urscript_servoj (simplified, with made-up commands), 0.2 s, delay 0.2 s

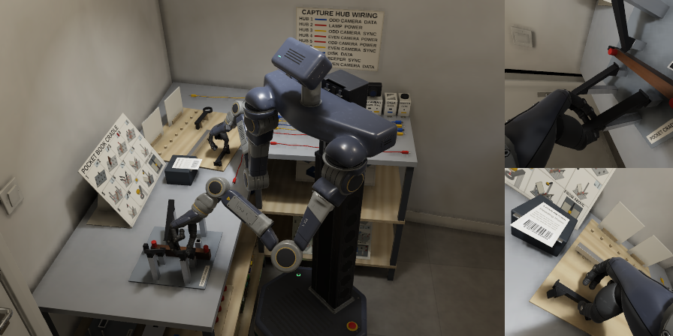R joints 90 13 19 115 26 -103 -44, 78 -553 71, 0 0 -100, 58 -82 0, 29, tips 15 25 125, 23 68 126, 6 68 125, -10 41 66, -21 39 59. L joints -2 50 -56 92 2 -91 1, 539 -28 149, 41 45 -79, -71 70 3, 15, tips 16 -31 125, 25 -61 126, 6 -61 126, -10 -43 56, -22 -41 51. Torso joints 558. Base. Camera 925 1011 1260, -44 -67 -60, -82 57 -5
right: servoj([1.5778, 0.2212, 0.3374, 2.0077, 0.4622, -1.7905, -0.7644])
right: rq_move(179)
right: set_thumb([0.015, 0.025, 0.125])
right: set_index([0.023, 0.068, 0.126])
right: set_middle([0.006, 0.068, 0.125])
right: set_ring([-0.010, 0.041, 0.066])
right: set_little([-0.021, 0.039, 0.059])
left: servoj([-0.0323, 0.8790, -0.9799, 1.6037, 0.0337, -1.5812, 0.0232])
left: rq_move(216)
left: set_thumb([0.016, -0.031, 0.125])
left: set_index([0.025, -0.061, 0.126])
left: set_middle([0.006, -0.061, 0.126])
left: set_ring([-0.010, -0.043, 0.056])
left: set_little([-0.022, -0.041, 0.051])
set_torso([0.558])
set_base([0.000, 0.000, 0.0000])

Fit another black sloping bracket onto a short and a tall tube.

right: set_thumb([0.015, 0.025, 0.124])
right: set_ring([-0.010, 0.041, 0.067])
left: servoj([-0.0274, 0.8583, -0.9913, 1.6005, 0.0190, -1.5633, 0.0307])
left: rq_move(255)
left: set_thumb([0.019, -0.051, 0.119])
left: set_index([0.022, -0.047, 0.121])
left: set_middle([0.006, -0.056, 0.124])
left: set_ring([-0.010, -0.043, 0.055])
left: set_little([-0.021, -0.041, 0.052])
set_base([0.000, 0.000, 0.0003])
